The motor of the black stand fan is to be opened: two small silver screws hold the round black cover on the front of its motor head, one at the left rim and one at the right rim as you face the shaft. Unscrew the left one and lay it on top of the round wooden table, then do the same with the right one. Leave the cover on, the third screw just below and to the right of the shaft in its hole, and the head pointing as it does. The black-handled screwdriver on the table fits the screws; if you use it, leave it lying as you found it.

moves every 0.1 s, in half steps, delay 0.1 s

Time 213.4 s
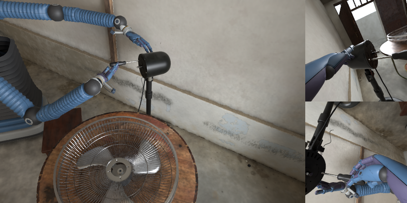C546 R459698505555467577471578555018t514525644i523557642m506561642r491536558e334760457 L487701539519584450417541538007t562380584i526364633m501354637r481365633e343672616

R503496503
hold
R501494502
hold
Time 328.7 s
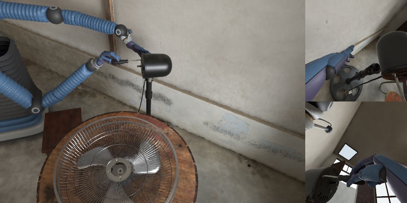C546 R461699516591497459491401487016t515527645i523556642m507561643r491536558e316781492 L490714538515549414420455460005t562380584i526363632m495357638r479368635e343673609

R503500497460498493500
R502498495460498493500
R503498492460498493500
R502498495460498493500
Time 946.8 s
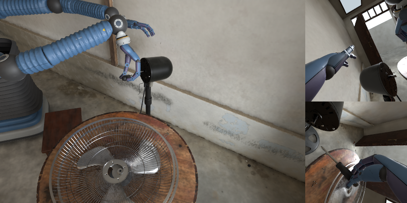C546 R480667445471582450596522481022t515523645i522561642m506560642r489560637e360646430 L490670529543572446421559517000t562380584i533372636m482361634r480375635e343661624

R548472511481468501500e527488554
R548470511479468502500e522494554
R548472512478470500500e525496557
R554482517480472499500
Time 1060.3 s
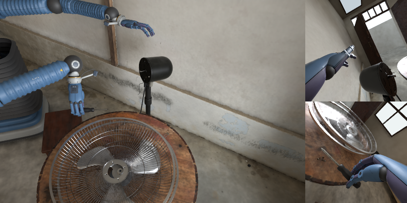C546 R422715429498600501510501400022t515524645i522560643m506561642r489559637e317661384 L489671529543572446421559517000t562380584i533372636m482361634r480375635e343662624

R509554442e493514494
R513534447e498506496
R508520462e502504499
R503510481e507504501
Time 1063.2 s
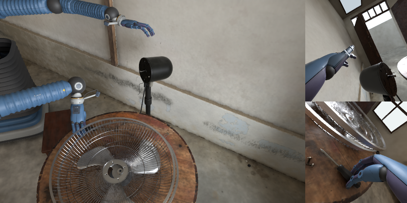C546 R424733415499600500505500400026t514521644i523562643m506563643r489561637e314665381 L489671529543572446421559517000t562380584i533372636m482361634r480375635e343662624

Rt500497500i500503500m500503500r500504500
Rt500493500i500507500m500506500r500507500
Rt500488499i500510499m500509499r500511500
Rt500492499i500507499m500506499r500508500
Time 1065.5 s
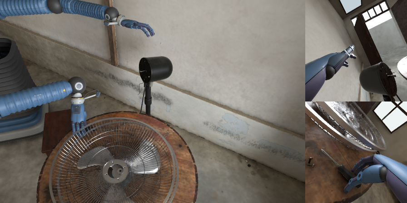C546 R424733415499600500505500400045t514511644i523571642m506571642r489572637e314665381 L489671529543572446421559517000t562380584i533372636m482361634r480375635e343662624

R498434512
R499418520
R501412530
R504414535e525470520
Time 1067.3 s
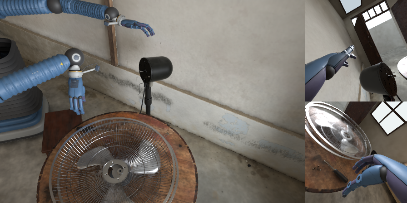C546 R426701426499600500505500400074t514497644i524590644m506584644r489553626e320657386 L489670529543572446421559517000t562380584i533372636m482361634r480375635e343661624

Rt501482495m500521498r502485458
Rt500489497
Rt500496499r501499492
Rr500501494
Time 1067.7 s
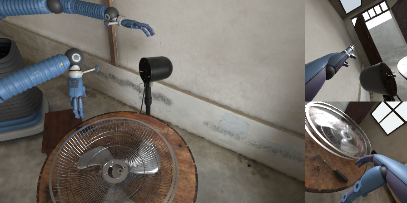C546 R426701426499600500505500400116t515475639i524610642m506610642r491530576e320657386 L489671529543572446421559517000t562380584i533372636m482361634r480375635e343661624

Rr500502495
hold
R500492504502496499500t500505502i500497500m500496500
R503488512506490500500t500508502i500493500m500493500
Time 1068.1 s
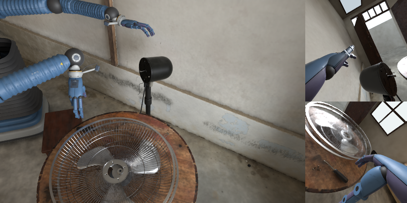C546 R426701426499600500505500400116t515473639i524611642m506611642r491532570e320657386 L489671529543572446421559517000t562380584i533372636m482361634r480375635e343661624

R506484519511480500500t500511502i500490500m500490500
R511480526514472498500t500510502i500489500m500489500
R514476529516468498500t499508502i500489500m500489500
R515474531516468498500t500511500i500490500m500489500
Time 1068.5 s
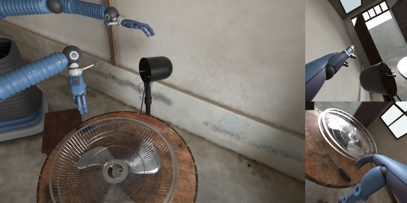C546 R428698431498600508521508403098t515486642i523598642m506598642r491532570e319657385 L489670529543572446421559517000t562380584i533372636m482361634r480375635e343661624

R514474533518466497500i500490500m500489500
R514476533517466495500i500489500m500489500e497498499
R515476531517466493500t499504500i500489500m500489500e497496499
R517476530516466491500t500506499i500489500m500489500
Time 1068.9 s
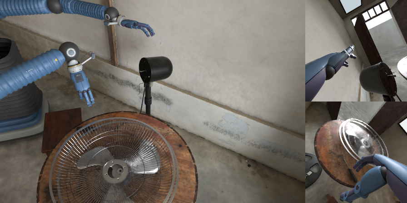C546 R432694438497598520545519413078t515492645i523585642m506584642r491532570e318657384 L489671529543572446421559517000t562380584i533372636m482361634r480375635e343662624

R517480525516468491500t500509499i500489500m500489500
R519486520515468489500t500507501i500489500m500489500
R521490515514466488500t500508501i500489500m500489500
R522492512514468486500t500509501i500489500m500489500
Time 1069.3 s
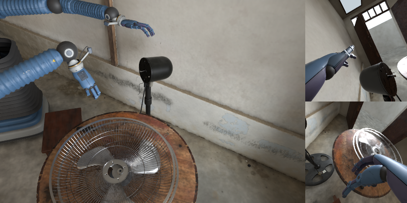C546 R437691444497595530566524429054t515502643i523571642m506570642r491532570e317657383 L489671529543572446421559517000t562380584i533372636m482361634r480375635e343661624

R522490512515468485500t500511501i500495500m500495500
R522490512515468483500t500511501i500496500m500496500
R522490512514470481500t500511500m500499500
R523492514511470480500t500502500i500497499m500497499
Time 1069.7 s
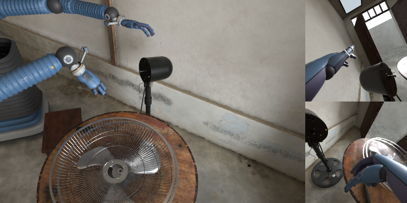C546 R442690447499592539583522449033t515515644i524563642m506562642r491532570e314660382 L489670529543572446421559517000t562380584i533372636m482361634r480375635e343661624

R523492514511472478500t500506501i500495499m500496499r500500498
R523490514512472476500t500501500i501500500m500500501r500499500
R522490512512472476500t500504500i500501500m500501500r500500501
R523490514511474474500t500509500i499498499m500498499r500500498
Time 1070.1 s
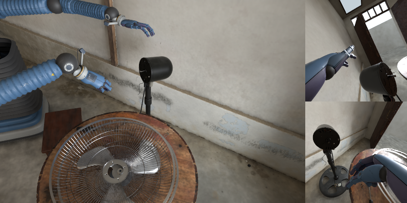C546 R448689450504588546595511470024t515520645i524560642m506560642r491531570e313662381 L489671529543572446421559517000t562380584i533372636m482361634r480375635e343661624

R522492517510476472500t500501500i500501500m500501500r500500501
R521492515509478470500e497506499
R523492514509480468500r500500502e498506501
R523492514509482468500e501508502
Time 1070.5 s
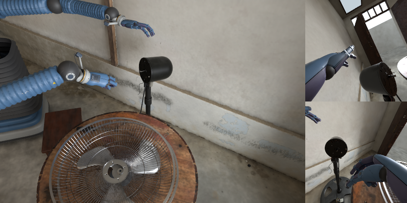C546 R454687453513584553599492488023t515523645i524561642m506561642r491531571e311664380 L489670529543572446421559517000t562380584i533372636m482361634r480375635e343661624

R521496515508484466500e503512501
R522490517507486465500
R522490517506488463500
R520492518506490463500
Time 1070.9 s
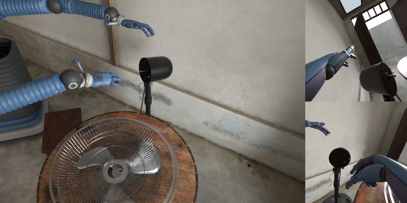C546 R460686456526576559595469498024t515522645i524561642m506561642r491531571e310666379 L489670529543572446421559517000t562380584i533372636m482361634r480375635e343662624

R523496519506492463500
R525498520504494464500
R522502517504498468500
R513500512502500478500
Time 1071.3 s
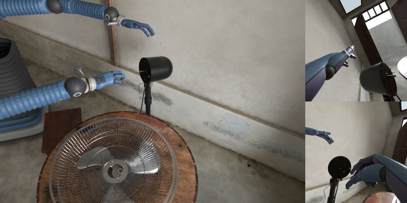C546 R467686460542565564583445502024t515522645i524561642m506561642r491531571e312668380 L489671529543572446421559517000t562380584i533372636m482361634r480375635e343661624

R508498508501502487500
R504496509502500488500
R506496508502500488500
R506500510500502489500
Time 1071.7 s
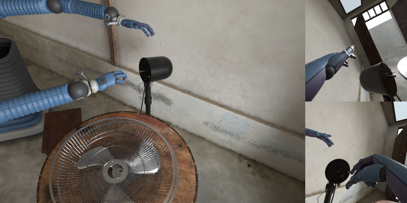C546 R470687461549559564577436501024t515522645i524561642m506561642r491531571e313672380 L489670529543572446421559517000t562380584i533372636m482361634r480375635e343661624

R506496510500502489500
R506496510500500489500
R508498508500502489500
R508498508502502488500
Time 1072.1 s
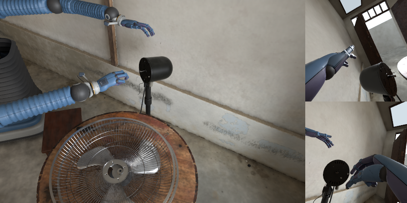C546 R472688462554556564571430501024t515522645i524561642m506561642r491531571e314677381 L489670529543572446421559517000t562380584i533372636m482361634r480375635e343661624

R506496510502502488500
R508500508500502489500
R508498508500502489500
R507498506500502489500
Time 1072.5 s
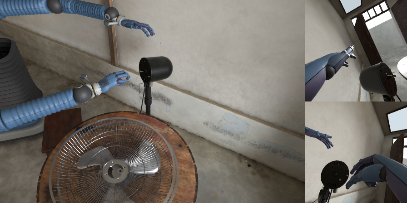C546 R474688463559551563566425500024t515522645i524561642m506561642r491531571e316686383 L489671529543572446421559517000t562380584i533372636m482361634r480375635e343661624

R510500509501504487500
R515500511501506482500
R518504512500506478500
R518504512502508478500
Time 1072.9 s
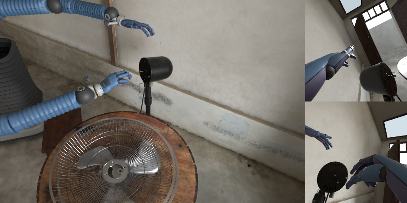C546 R478689465566544561557418498024t515522645i524561642m506561642r491531571e318699386 L489671529543572446421559517000t562380584i533372636m482361634r480375635e343661624

R521506513502510473500
R526506515500514470500e530658600
R528510516500516470500
R528506516500518470500 L494496502
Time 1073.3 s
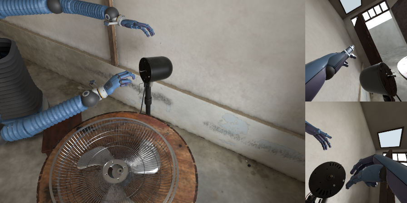C546 R484691467578530555540409494025t515522645i524561642m506561642r491531571e322726400 L489671529543572446421559517000t562380584i533372636m482361634r480375635e343662624

R534508520500516474500
R547508530500514478500
R550506533 L494496500
R542504528500504496500 L494496500
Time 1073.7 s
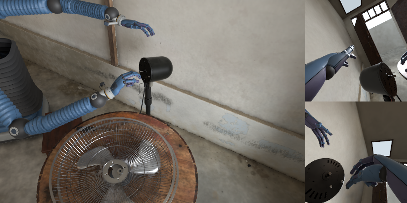C546 R493694471587517547523403491025t515522645i524561642m506561642r491531571e330751427 L489670529543572446421559517000t562380584i533372636m482361634r480375635e343662624

R525496513
hold
L494496500
R498494501
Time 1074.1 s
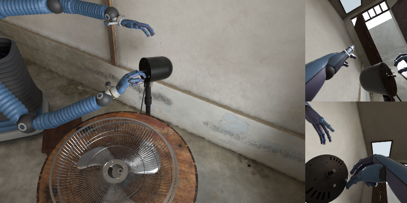C546 R498695473587516546522403491025t515522645i524561642m506561642r491531571e335753438 L489671529543572446421559517000t562380584i533372636m482361634r480375635e343661624

hold
hold
Rt499493500i499509502m500495496 L492496501
R497494499t500482501i498525504m499481481
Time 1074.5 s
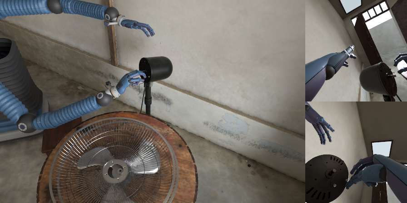C546 R498695474587516546522403491025t515522645i524561642m506561642r491531571e335753438 L489671529543572446421559517000t562380584i533372636m482361634r480375635e343662624

R498494501t500463498i495536503m499474459 L494494502
R497494503t501464496i496534499m500480450
Rt501471494i494526496m501491464
Rt500483495i495514497m501500481
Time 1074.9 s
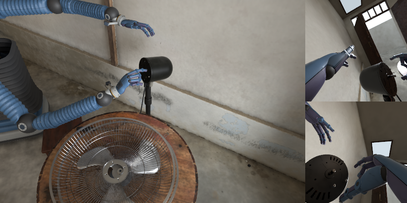C546 R498695474588516546522403491067t515485643i519601645m506534594r491531571e335753438 L489671529543572446421559517000t562380584i533372636m482361634r480375635e343662624

Rm501501492
R498494501
Rt500506502i500498500
R498494501503500501500t500510503i500494500
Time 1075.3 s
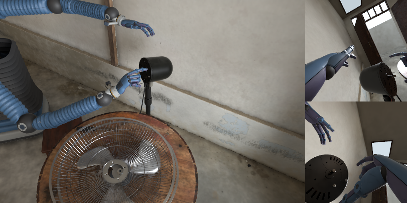C546 R498694474588516546522403491084t515473639i515611642m507535581r491531571e335753438 L489671529543572446421559517000t562380584i533372636m482361634r480375635e343662624

R498494501506500504500t500512502i500491500
R498494501511500506500t500510504i500490500
R498494501515502509500t500511501i500490500
R499494503515502511500t500512500i500490500 L494496500
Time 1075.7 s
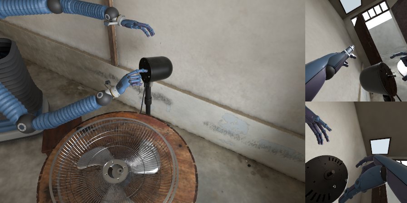C546 R498694474587516547526405485065t515488644i515600642m507535581r491531571e335752437 L489671529543572446421559517000t562380584i533372636m482361634r480375635e343662624

R498492501515502511500t499511499i500489500
R498494501513502510500t500501499i500489500
R498496501513502510500t500502500i500489500
R498494501515500511500t500498497i500489500
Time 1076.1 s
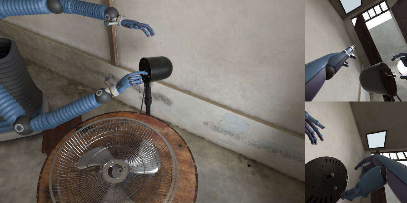C546 R498695474586518547533409474051t515494645i515586642m507535581r491531571e334750432 L489671529543572446421559517000t562380584i533372636m482361634r480375635e343662624

R498492501515500511500t500505498i500489500
R499494503515502509500t500506501i500489500
R499494503515502509500t500510502i500489500e502480484
R499494503515502511500t500511502i500489500
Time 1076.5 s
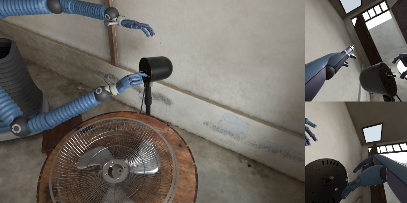C546 R499695474585519549539416464039t515500643i515572642m507535581r491531571e334746427 L489671529543572446421559517000t562380584i533372636m482361634r480375635e343662624

R497490499513502510500t500510501i500489500
R497496503513500512500t500510501i500494500
R499498503515500511500t499510500i500495499e506476482 L494496502
R500494500515502509500t499511500i500497500
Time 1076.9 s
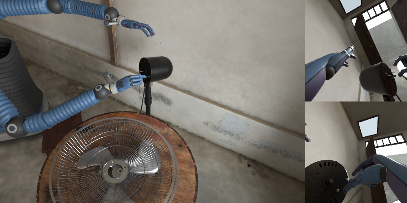C546 R499695474584520550545423454023t516510645i515561643m507536581r491531571e334739420 L489671529543572446421559517000t562380584i533372636m482361634r480375635e343662624

R498494501513502510500t499511500m500498500e507474484
R498494501513502512500t499503500i500499500
R498494501515502511500t498503500i500495498m500498498r500500498e505472487
R499494503513502510500i500500499m500498500r500500499
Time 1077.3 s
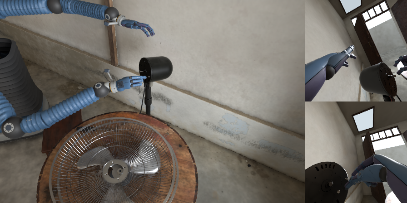C546 R499695474583521551550433446015t516517645i515558642m506536580r491531571e334732415 L489670529543572446421559517000t562380584i533372636m482361634r480375635e343662624

R498494501510500509500t499505500i500501500
R498496501509500505500t499505500r500500501
R498494501506500504500e506494500
Rt499505500e506492500
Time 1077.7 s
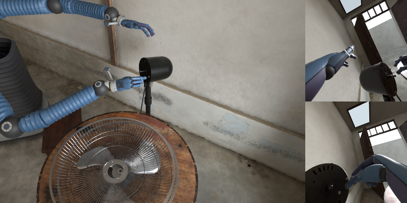C546 R499695474583521552553440440012t516520645i515558642m506536580r491531570e335728413 L489671529543572446421559517000t562380584i533372636m482361634r480375635e343662624

Rt499501500
Rt499504500i500497499m500498499r500500499
Rm500499497r500501497
Ri500497499m500500496r500500496
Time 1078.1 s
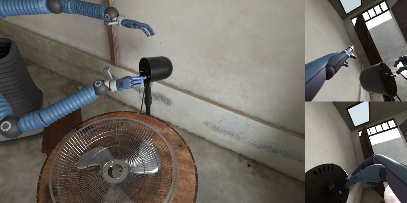C546 R499694474582522552554440440010t516521645i516557641m506536580r491531570e335726412 L489670529543572446421559517000t562380584i533372636m482361634r480375635e343661624

Rt498501500i499502501m500499501r500500501e505496502
Re505478491
Rt499504500i500499500m500498500r500500501e507464484
Rt499501499i500501500m500499501r500500501e508458484
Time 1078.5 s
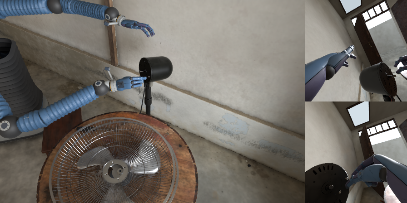C546 R499695474582522552554440440010t516522645i515558642m506536580r491532570e335724410 L490671529543572446421559517000t562380584i533372636m482361634r480375635e343662624

Rt499501500i500499500e507458484
Rt499503500i500498499m501499498r500500499e508458488
Rt499501499i500501500m500499501r500500501e508460488
Re509460490
